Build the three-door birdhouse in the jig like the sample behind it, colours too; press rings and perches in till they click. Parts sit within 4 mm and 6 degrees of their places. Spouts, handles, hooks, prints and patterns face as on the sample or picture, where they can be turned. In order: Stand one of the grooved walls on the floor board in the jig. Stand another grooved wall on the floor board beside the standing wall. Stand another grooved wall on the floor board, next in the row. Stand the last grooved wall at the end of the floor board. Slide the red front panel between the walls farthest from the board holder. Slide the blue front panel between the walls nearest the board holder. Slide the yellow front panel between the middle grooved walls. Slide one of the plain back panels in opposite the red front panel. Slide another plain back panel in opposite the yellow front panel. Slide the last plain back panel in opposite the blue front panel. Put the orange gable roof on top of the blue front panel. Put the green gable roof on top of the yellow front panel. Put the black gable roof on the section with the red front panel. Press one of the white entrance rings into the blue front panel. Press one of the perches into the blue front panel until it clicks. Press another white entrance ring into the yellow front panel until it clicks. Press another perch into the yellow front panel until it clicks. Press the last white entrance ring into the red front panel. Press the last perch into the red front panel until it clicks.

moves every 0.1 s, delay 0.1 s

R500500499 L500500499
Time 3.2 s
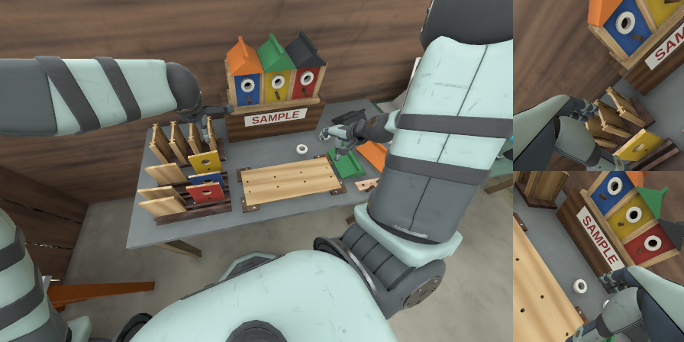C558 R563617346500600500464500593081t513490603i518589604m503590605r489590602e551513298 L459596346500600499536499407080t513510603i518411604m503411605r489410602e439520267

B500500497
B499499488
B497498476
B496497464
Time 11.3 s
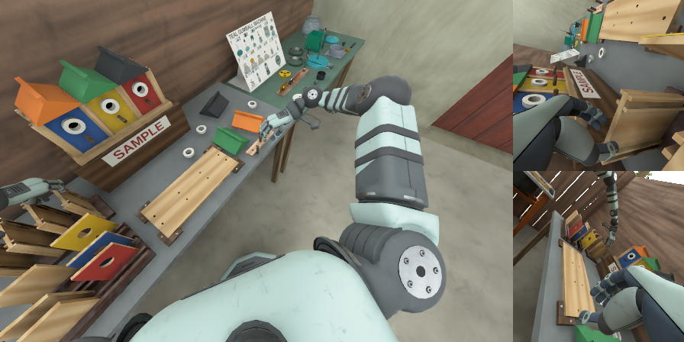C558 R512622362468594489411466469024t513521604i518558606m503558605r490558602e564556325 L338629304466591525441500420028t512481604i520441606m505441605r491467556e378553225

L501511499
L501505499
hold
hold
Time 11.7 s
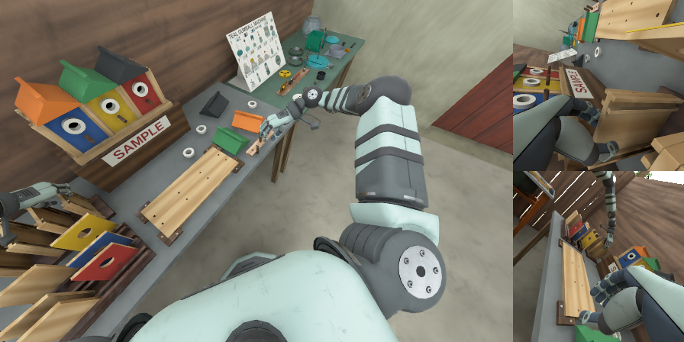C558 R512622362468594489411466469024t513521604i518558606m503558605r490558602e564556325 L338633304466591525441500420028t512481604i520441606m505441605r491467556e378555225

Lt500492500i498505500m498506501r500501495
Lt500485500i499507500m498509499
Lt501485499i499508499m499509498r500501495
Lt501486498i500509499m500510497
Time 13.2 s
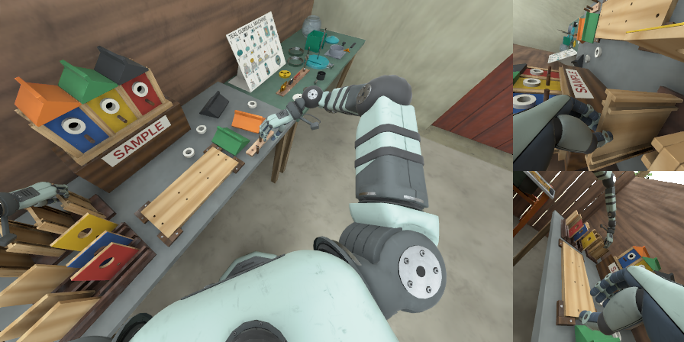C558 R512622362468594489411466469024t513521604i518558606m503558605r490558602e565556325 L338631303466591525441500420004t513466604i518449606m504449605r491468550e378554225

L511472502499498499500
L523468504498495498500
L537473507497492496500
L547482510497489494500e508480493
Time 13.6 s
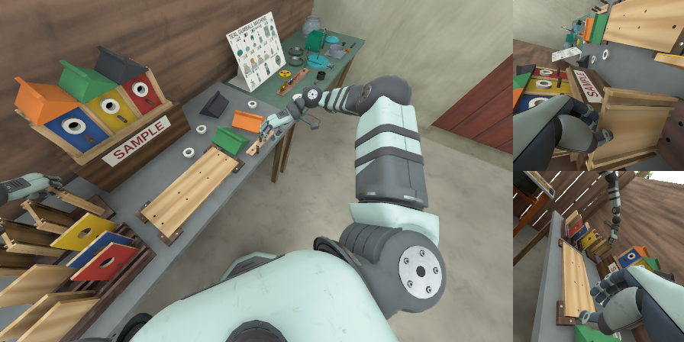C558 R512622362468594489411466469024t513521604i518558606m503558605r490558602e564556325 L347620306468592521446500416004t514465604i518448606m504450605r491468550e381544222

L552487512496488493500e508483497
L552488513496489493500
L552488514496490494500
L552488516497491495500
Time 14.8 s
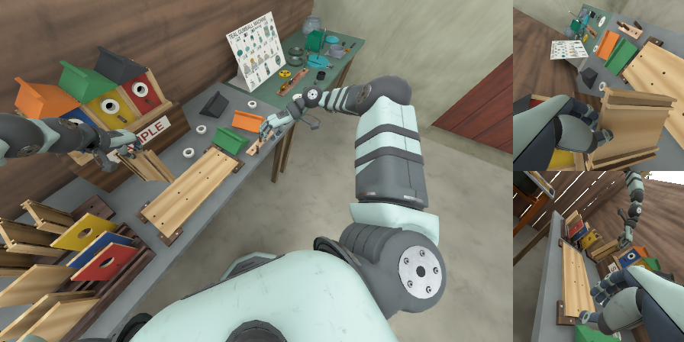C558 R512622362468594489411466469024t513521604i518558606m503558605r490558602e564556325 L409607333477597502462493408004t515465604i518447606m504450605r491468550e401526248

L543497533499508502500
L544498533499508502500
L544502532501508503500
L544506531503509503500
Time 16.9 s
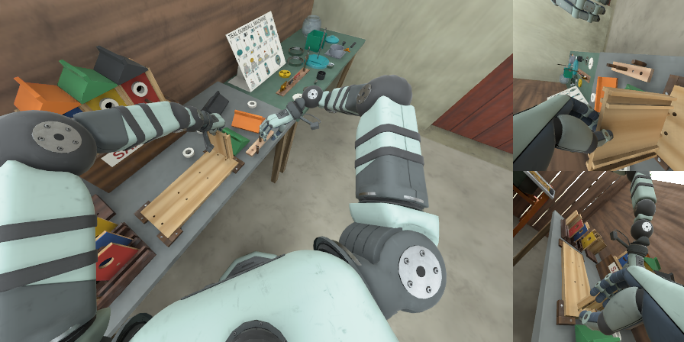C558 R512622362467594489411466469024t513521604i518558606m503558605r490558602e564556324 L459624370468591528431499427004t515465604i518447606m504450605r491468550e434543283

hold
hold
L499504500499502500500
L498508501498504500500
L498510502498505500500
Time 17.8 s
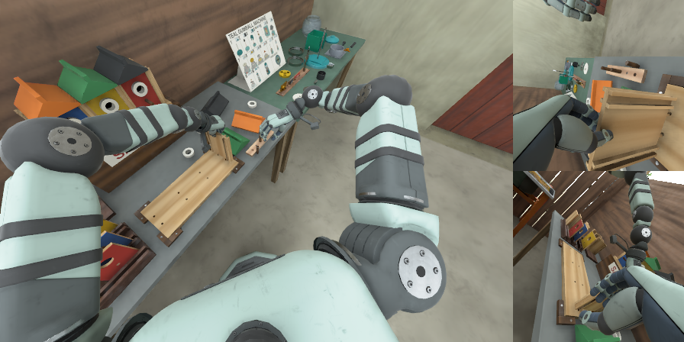C559 R512622362468594489411466469024t513521604i518558606m503558605r490558602e564556324 L458627371471592527426497432004t515465604i518447606m504450605r491468550e433547284

hold
hold
L500501499
hold
L500503499
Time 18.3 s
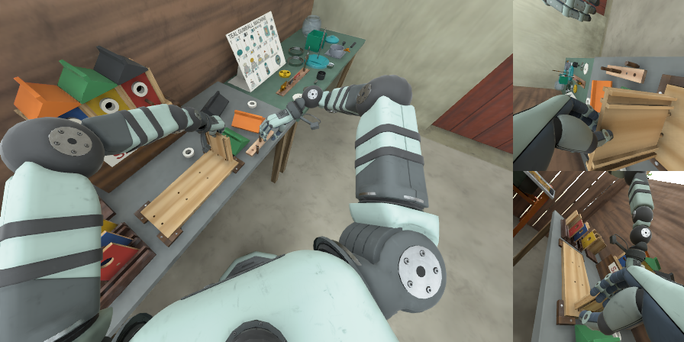C558 R512622362467594489411466469024t513521604i518558606m503558605r490558602e564556324 L458628371471592527426497432004t515465604i518447606m504450605r491468550e433548284

L500503499
L499505498
L499505498
L499506498
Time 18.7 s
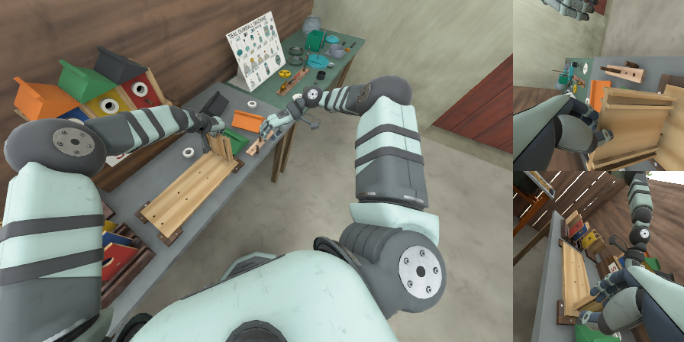C558 R512622362467594489411466469024t513521604i518558606m503558605r490558602e564556324 L458629371471592527426497432004t515465604i518447606m504450605r491468550e433548284

L499507498
hold
hold
hold
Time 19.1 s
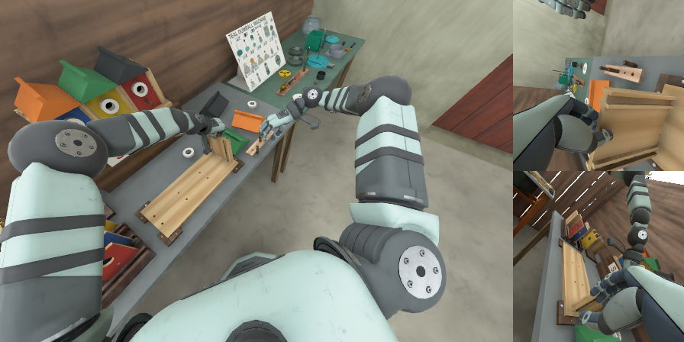C558 R512622362467594489411466469024t513521604i518558606m503558605r490558602e564556325 L458630371471592528426497432004t515465604i518447606m504450604r491468550e433549285

L499507498
L499510498
L499513497
L499514497
L499514497
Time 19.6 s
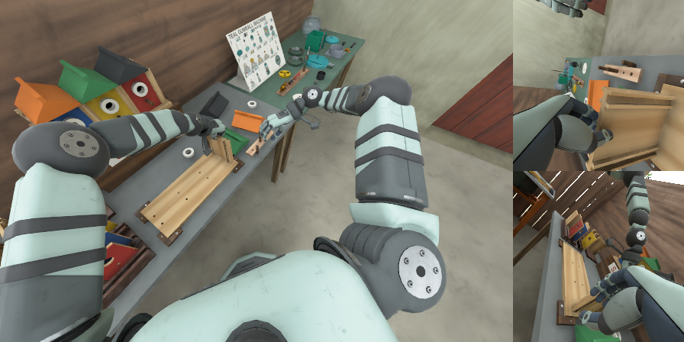C558 R512622362467594489411466469024t513521604i518558606m503558605r490558602e564556325 L458632371471592528427498432004t515465604i518447606m504450604r491468550e433550285

L498514497499500501500
L498515498
hold
hold
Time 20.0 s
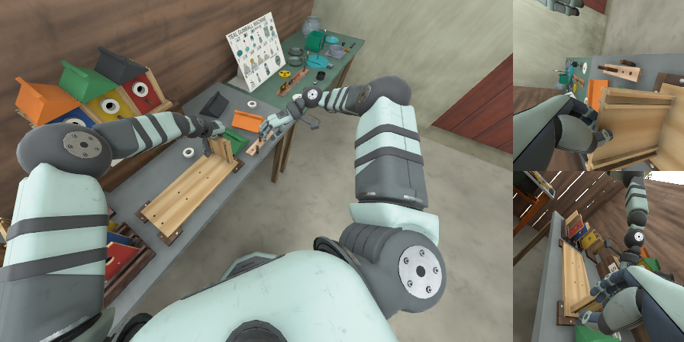C558 R512622362467594490411466469024t513521604i518558606m503558605r490558602e564556325 L458633372471591529427498432003t514465604i517448606m504450604r491468550e433551286

L499510498t503476488
L499507499499500500500
L500504500t502476488
L500501500500500500500
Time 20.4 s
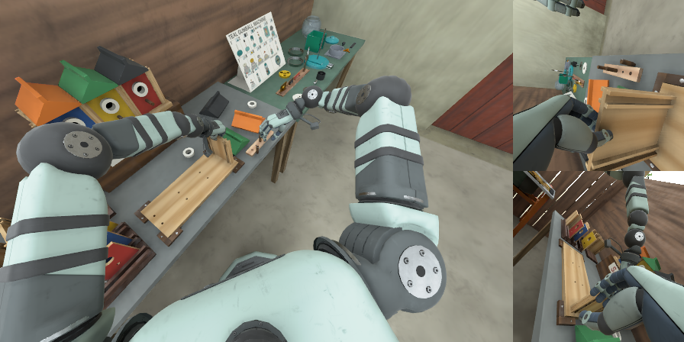C558 R512622362467594489411466469024t513521604i518558606m503558605r490558602e564556325 L458632371471591529427498432003t515465604i517447606m504450604r491468550e433550286

Lt501476487
Lt500476487
hold
hold
L500501498t501488495i500506498m500506497
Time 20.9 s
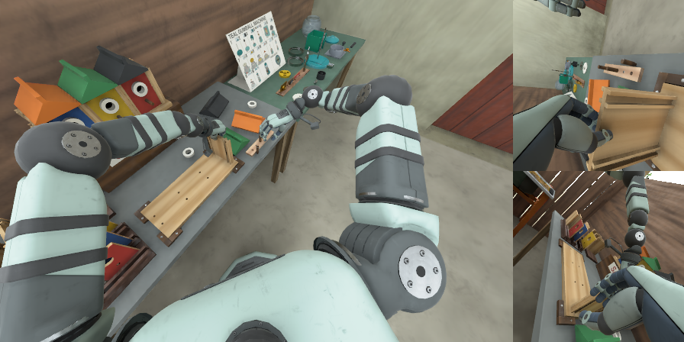C558 R512622362467594489411466469024t513521604i518558606m503558605r490558602e564556324 L458632371471591529427498432004t514465604i518447606m504449604r491468550e433550285

Lt501500500i500501500m500501500
L500500499t500501500i500499500m500499500
hold
L500501499t500500499i500499500m500499500
Lm500499500
Lt500505500i499495500m500495500
Lt499512500i501494499m501492500r500499503
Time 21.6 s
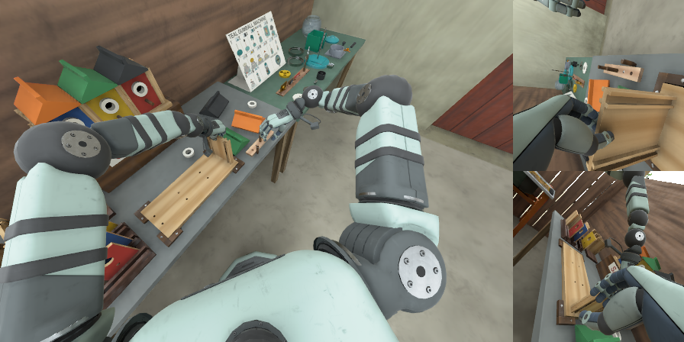C558 R512622362467594489411466469024t513521604i518558606m503558605r490558602e564556324 L458632371471591529427498432009t515468604i518445606m504447605r491468550e433550285

Lt498512500i502496499r500499504
Lt498507500i502500499m501497500r500499504
L500497499t499504501i501500500m501499501r500499503
L500489499
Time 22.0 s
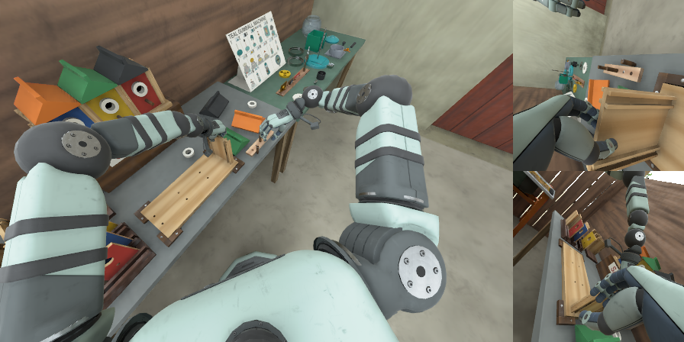C558 R512622362467594489411466469024t513521604i518558606m503558605r490558602e564556324 L458632371471591529427498432026t513479604i519441605m505440605r491467554e433550285

L496481497
L487476491500499500500t500501500m500501500r500500501
L476477484
L464486477500498500500e470481481
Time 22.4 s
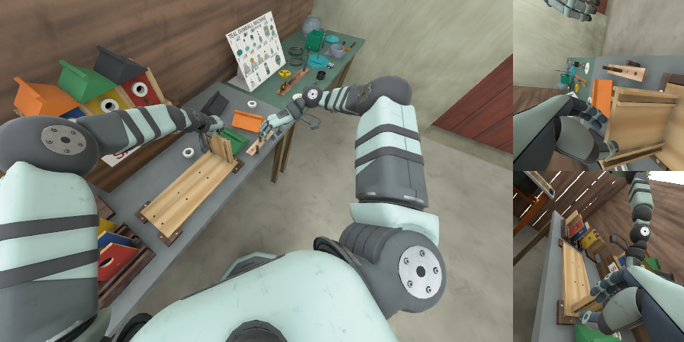C559 R512622362467594489411466469024t513521604i518558606m503558605r490558602e564556324 L455624369470591529427498432028t513481605i519440605m505440606r491466555e429542281

L456496472500498500500
L453500470500498500500
L453500470500498500500
L454500470500498500500
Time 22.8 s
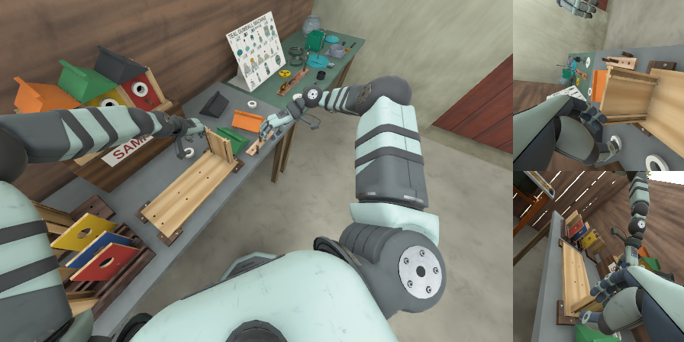C558 R512622362467594489411466469024t513521604i518558606m503558605r490558602e564556324 L437621358470591528429498430028t513481605i519440605m505441606r491466555e415536271

L454500470500498500500
L453500470500498500500
L453499470500498500500e470498470
L454499471500498500500
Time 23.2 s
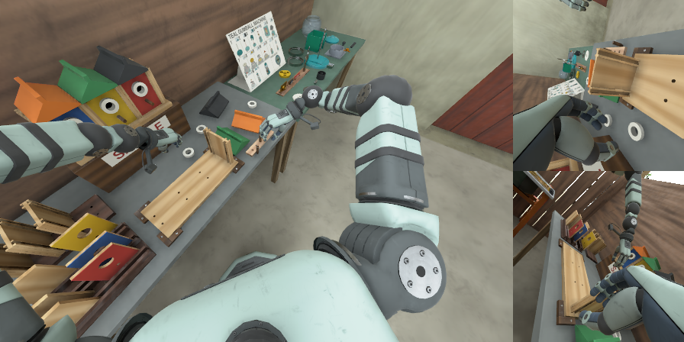C558 R512622362467594489411466469024t513521604i518558606m503558605r490558602e564556324 L417621345469591528431499428028t513481605i519440605m505441606r491466555e402534259

L454500471
L454500470500498500500
L454500470500498500500
L454500470500498500500
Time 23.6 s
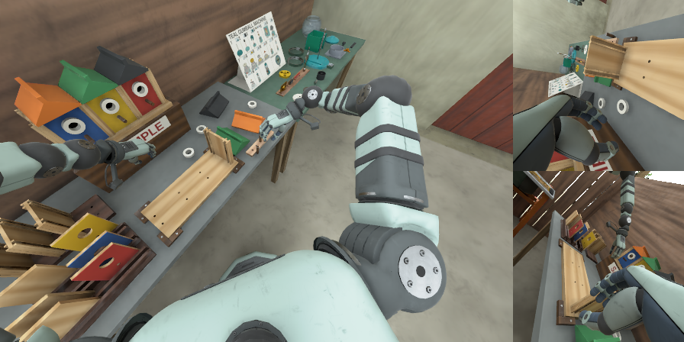C558 R512622362467594489411466469024t513521604i518558606m503558605r490558602e564556324 L398621333469591527433499426028t513481605i519440605m505441606r491466555e393534245

L454500471500498501500
L454500471500498501500e484508470
L454499470500498500500e486508470
L453499470500498500500e488509473
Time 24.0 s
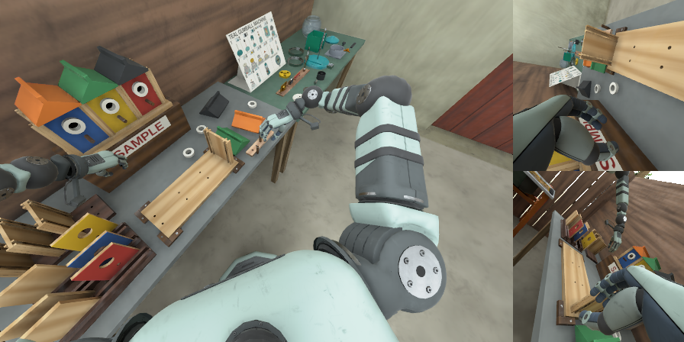C558 R512622362467594489411466469024t513521604i518558606m503558605r490558602e564556325 L379621321468591527435499424028t513481605i519440605m505441606r491466555e386537232

L454499470500498500500
L455500470500497500500
L455500471
L454500471500498500500
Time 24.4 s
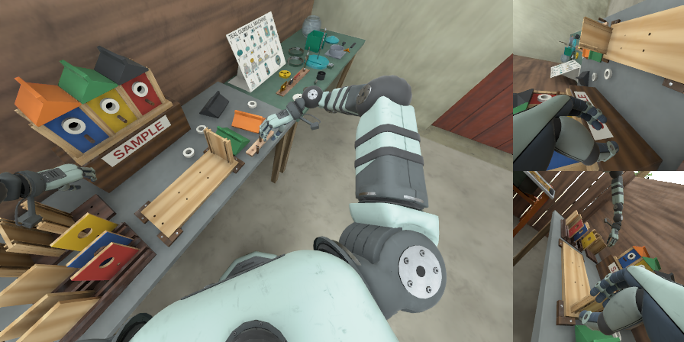C558 R512622362468594489411466469024t513521604i518558606m503558605r490558602e564556325 L359620309468591526437500422028t513481605i519440605m505441606r491466555e383540223

L454499471501498501500
L455500470500498501500
L456499471500498500500
L459500473500498500500
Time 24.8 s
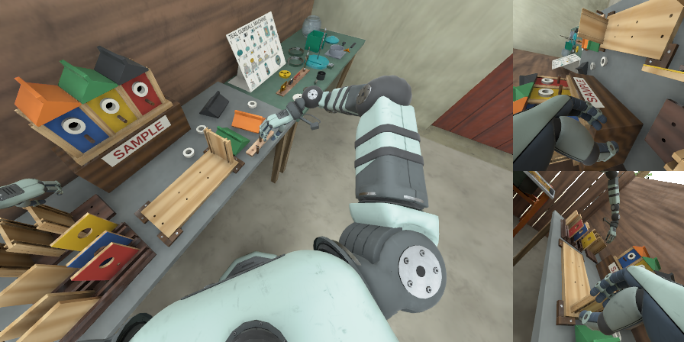C558 R512622362468594489411466469024t513521604i518558606m503558605r490558602e564556325 L340620296467591525439500421028t513481605i519440605m505441606r491466555e380545218

L466502478500498500500
L479507486
L491510493
L497507498
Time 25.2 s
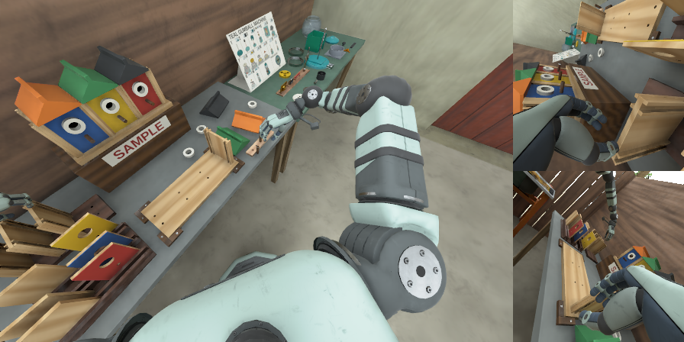C558 R512622362468594489411466469024t513521604i518558606m503558605r490558602e565556325 L328622289467591525441500419028t513481605i519440605m505441606r491466555e379551218

L500503499
hold
hold
hold
hold
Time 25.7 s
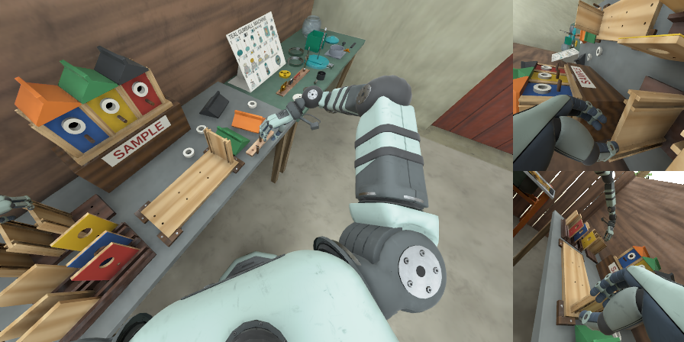C558 R512622362468594489411466469024t513521604i518558606m503558605r490558602e564556325 L327623288466591525441500419028t513481605i519440605m505441606r491466555e378551218

L502500500
hold
hold
L501506499
L502512499
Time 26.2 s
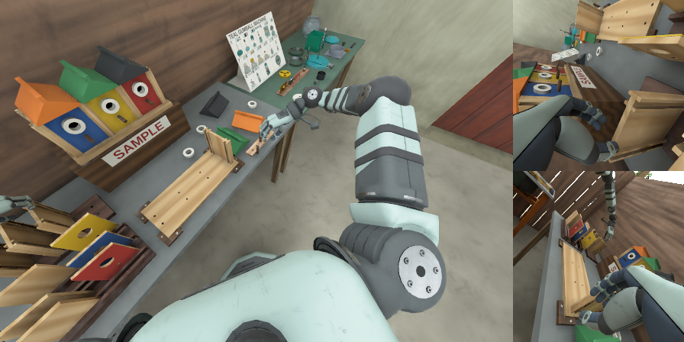C558 R512622362468594489411466469024t513521604i518558606m503558605r490558602e564556325 L328623289466591525441500419028t513481605i519440605m505441606r491466555e378551218

L501518499500499500500
L501519500
L501517499
L501512499
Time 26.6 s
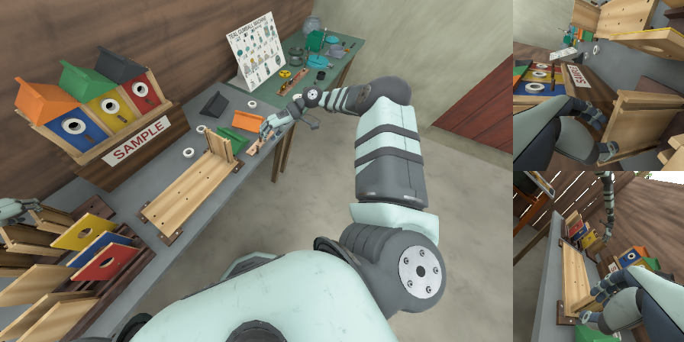C558 R512622362468594489411466469024t513521604i518558606m503558605r490558602e564556325 L328630289466591524442500419028t513481605i519440605m505441606r491466555e377555219

L501507499
hold
hold
hold
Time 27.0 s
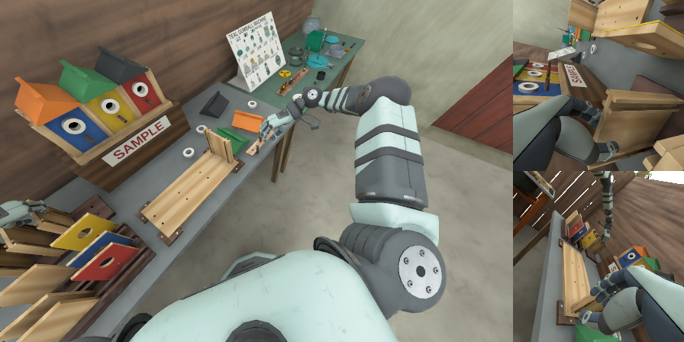C558 R512622362468594489411466469024t513521604i518558606m503558605r490558602e564556325 L328633289466591524442500419028t513481605i519440605m505441606r491466555e377556220

Lt500487500i499505501m498506501r500501495
Lt500484499i499507500m498509498
Lt501483498i499508499m499510497r500501495
Lt501488497i499510497m500510496r500501497
Lt502489497i499509498m500509497
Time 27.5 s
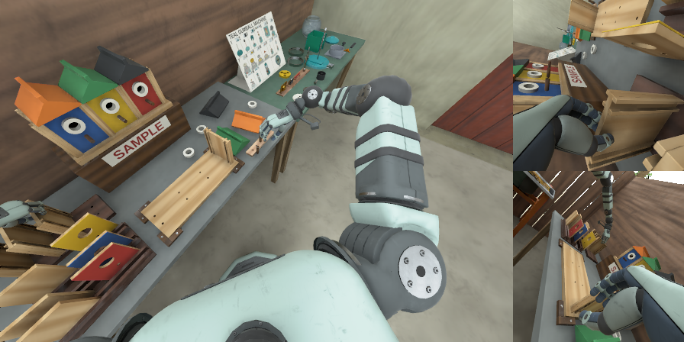C558 R512622362468594489411466469024t513521604i518558606m503558605r490558602e564556325 L328633289466591524442500419007t513467604i518447605m504448605r491468550e377556220

Lt503483494i499509498m500510497
Lt503478491i499509497m500510495
Lt503476490i500509497m501511494
Lt503475489m501511494
Lt503475488
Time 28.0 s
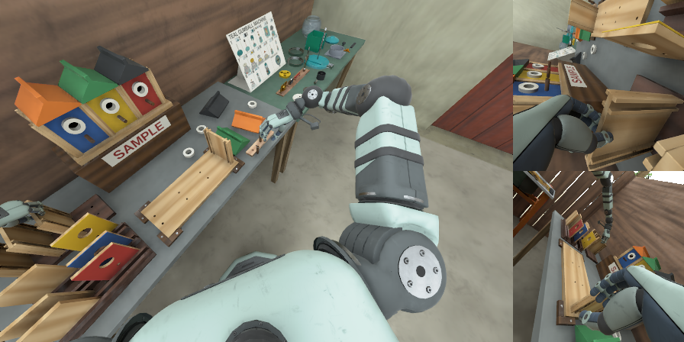C558 R512622362468594489411466469024t513521604i518558606m503558605r490558602e564556325 L328633289466591524441500419004t513466605i519449606m503449605r491468549e377556220

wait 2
L501491499
L502481500
L509470506500498502500e506478493
L518466512500495503500
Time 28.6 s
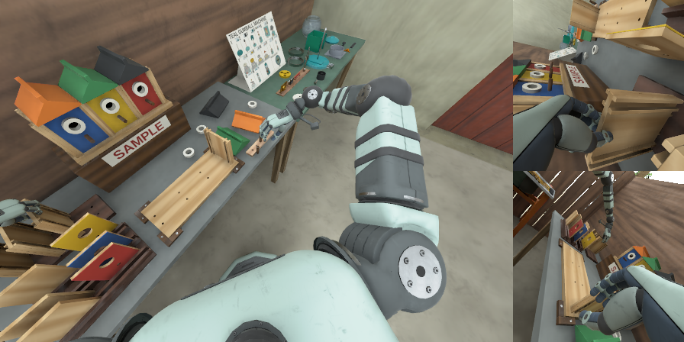C558 R512622362468594489411466469024t513521604i518558606m503558605r490558602e565556325 L328628289466591524442500419004t514466604i519448606m503449605r491468549e378551218

L530471521499492505500
L539480527499490507500
L545486530499490507500
L546487529498491506500
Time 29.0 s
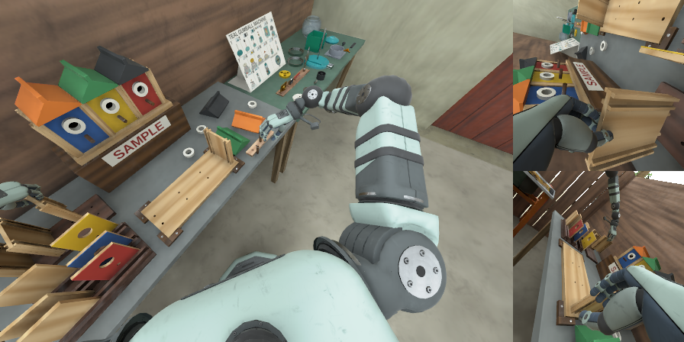C558 R512622362468594489411466469024t513521604i518558606m503558605r490558602e564556325 L341617299456588519452495412004t514465604i519448606m503450605r491468549e384537219

L548488526497494504500e516476519
L550489523496497502500
L551492519495501499500
L552493515494504497500
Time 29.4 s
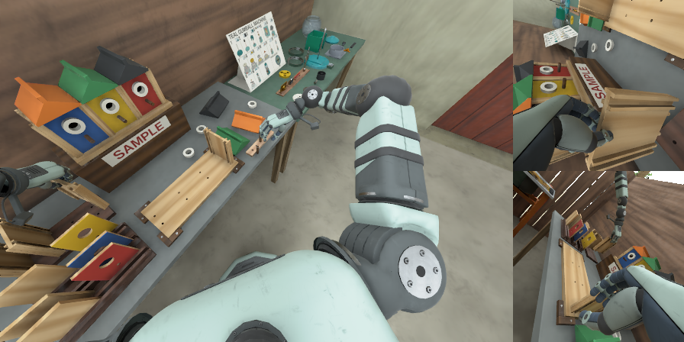C558 R512622362468594489411466469024t513521604i518558606m503558605r490558602e564556325 L361612309450586510459488409004t514465604i519448606m503450605r491468549e392527227

L553495512493507495500
L553495511493508494500
L553497512493508494500
L553498513494507494500e514494520
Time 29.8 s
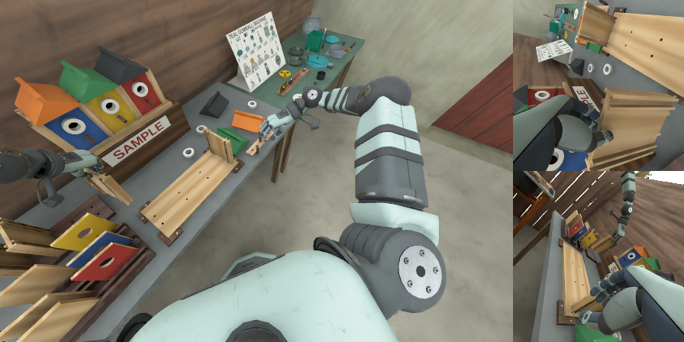C558 R512622362468594489411466469024t513521604i518558606m503558605r490558602e564556325 L383609315457590506450482415004t514465604i519448606m503450605r491468549e399521235

L552500515496507495500e512497520
L551503517498507496500
L549505520501506497500
L548508522503505497500
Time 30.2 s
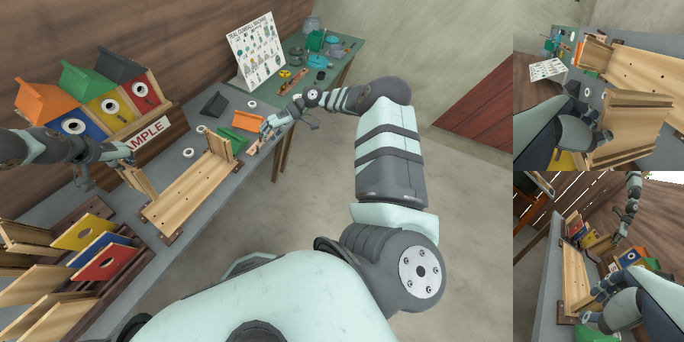C558 R512622362468594489411466469024t513521604i518558606m503558605r490558602e564556325 L405610322463593505441481422004t514465604i519448606m503450605r491468549e405520244

L547511525505505497500
L545513527508504498500
L543514528509503499500
L542515527509503499500
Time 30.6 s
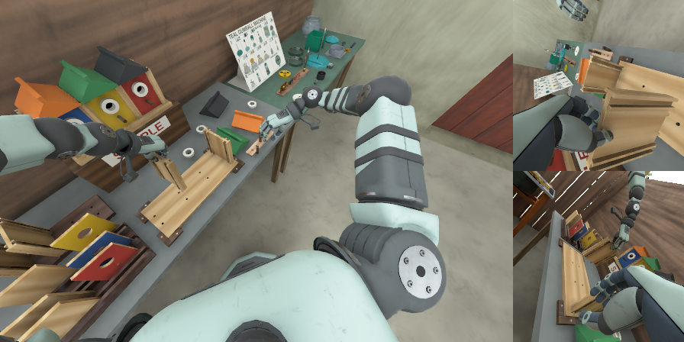C558 R512622362468594489411466469024t513521604i518558606m503558605r490558602e564556324 L424614333467593515436489424004t514465604i519448606m503450605r491468549e411523256

L539515525509503499500
L534515522508502499500e512516525
L521516514506501499500
L508515505503501500500
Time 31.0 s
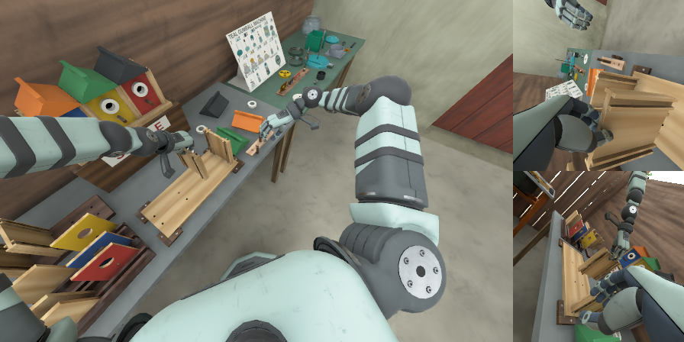C558 R512622362468594489411466469024t513521604i518558606m503558605r490558602e564556324 L440620344468591526433498426004t514465604i519448606m503450605r491468549e416530267

L501510500
hold
hold
hold
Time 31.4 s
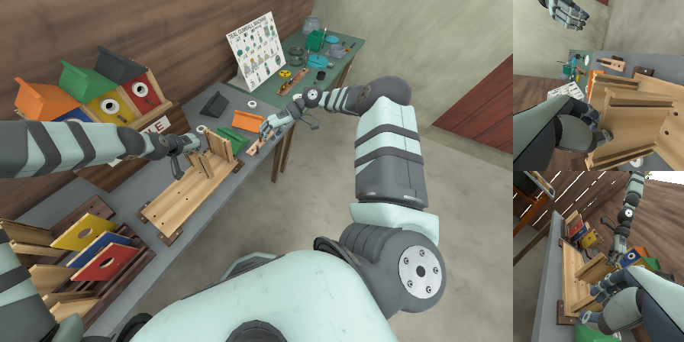C558 R512622362468594489411466469024t513521604i518558606m503558605r490558602e564556324 L441624345468591528432499426004t514465604i519448606m503450605r491468549e416531268

hold
hold
L499501498
hold
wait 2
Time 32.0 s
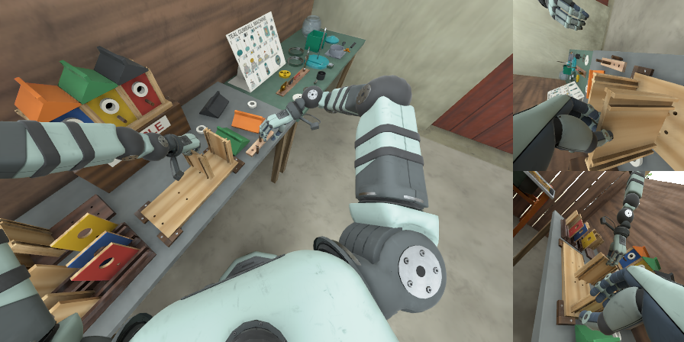C558 R512622362468594489411466469024t513521604i518558606m503558605r490558602e564556324 L440624345468591528432499426004t514465604i519448606m503450605r491468549e416531268

L500504499499500500500
L500508500498500500500
L499510500498500500500
L499509500498500500500
hold
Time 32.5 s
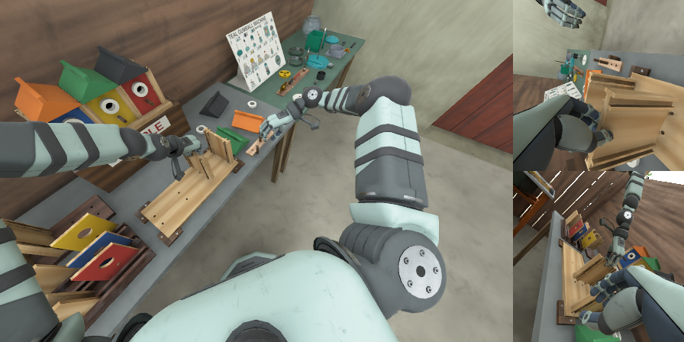C558 R512622362468594489411466469024t513521604i518558606m503558605r490558602e564556324 L440627345468591526432497426004t514465604i519448606m503450605r491468549e417533270

L500502499
hold
hold
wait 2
L500500499501500499500
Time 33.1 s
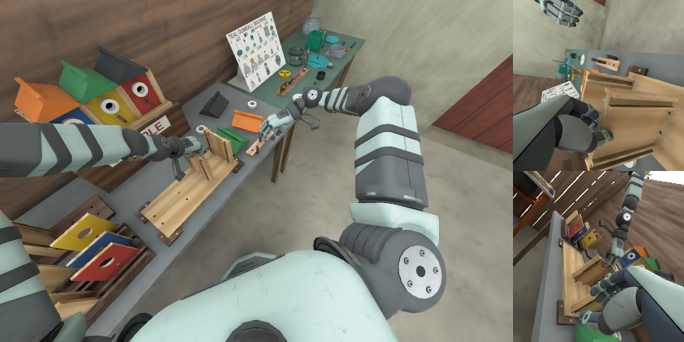C558 R512622362468594489411466469024t513521604i518558606m503558605r490558602e564556324 L440628345468592525432496426004t514465604i519448606m503450605r491468549e417533270

hold
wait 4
L500501499
L501502499499500500500
L501503499
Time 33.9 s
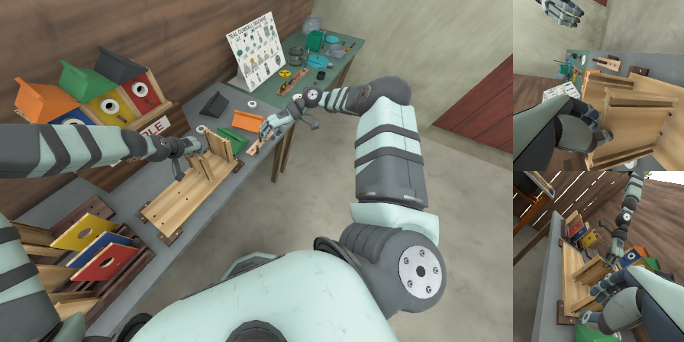C558 R512622362468594489411466469024t513521604i518558606m503558605r490558602e564556324 L440628345469592525432498426004t514465604i519448606m503450605r491468549e416534270

L500504499
L500505499
L500505499
L500506498
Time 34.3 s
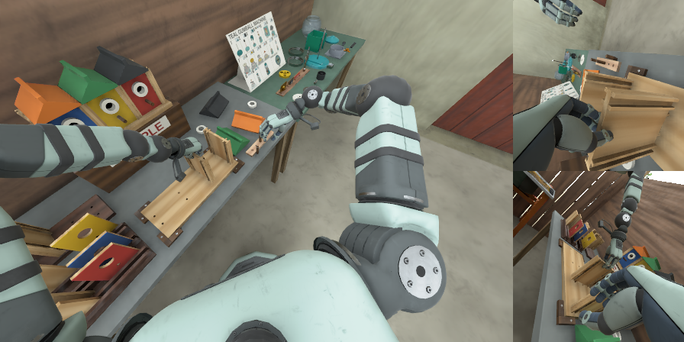C558 R512622362468594489411466469024t513521604i518558606m503558605r490558602e564556324 L440629345469592525432497426004t514465604i519448606m503450605r491468549e416535271

L499507498
L499506498
hold
hold
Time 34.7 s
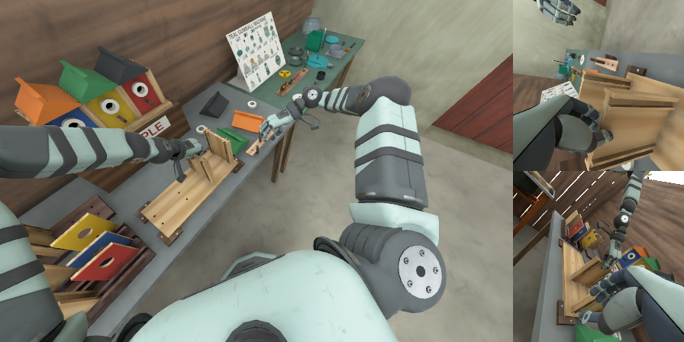C558 R512622362467594489411466469024t513521604i518558606m503558605r490558602e564556325 L440631346469592525432497426004t514465604i519448606m503450604r491468549e416535272

L500507497
L499510497
L499513497
L499514496500500500500
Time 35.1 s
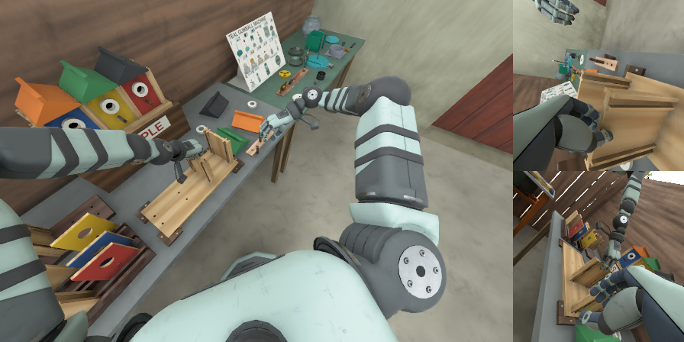C558 R512622362467594489411466469024t513521604i518558606m503558605r490558602e564556325 L440632345469592525432498426004t514465604i519448606m503450604r491468549e416537272

L499514496
L498515496
hold
L498514496
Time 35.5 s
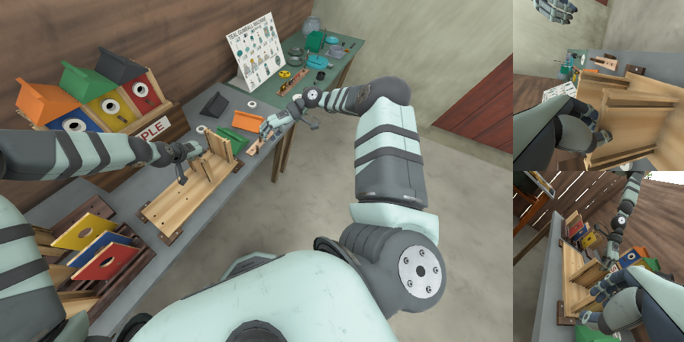C558 R512622362467594490411466469024t513521604i518558606m503558605r490558602e564556325 L440633346469591527432499426004t513465604i519448606m503450604r491468549e415538273

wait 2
L499510497498500500500
L499507498499500500500
L500504498
L500501498500500500500
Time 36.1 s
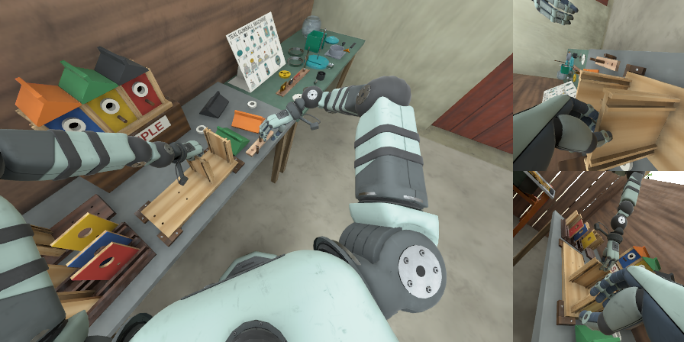C558 R512622362468594489411466469024t513521604i518558606m503558605r490558602e564556325 L440633346469591527433499426004t513465604i519448606m503449604r491468549e416537272

L500501499
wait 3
Lt503482492i499508497m501509496
L500501498t501494498i500503499m500503499
Lt500501500i500499500m500499500
L500501499
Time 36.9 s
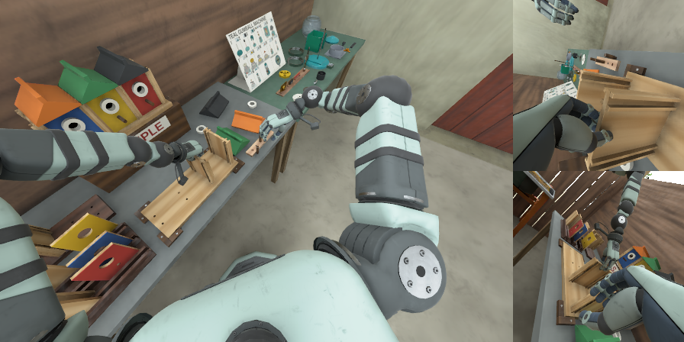C558 R512622362468594489411466469024t513521604i518558606m503558605r490558602e564556324 L440632345469591527433499426006t514466604i519447606m503449605r491468549e416537272

Li500499500
Lt500501500m500499500
Lt500503500i500497500m499497500
Lt500509500i500495500m500492500r500500502
Lt500511499i500495499m501492500r500499504
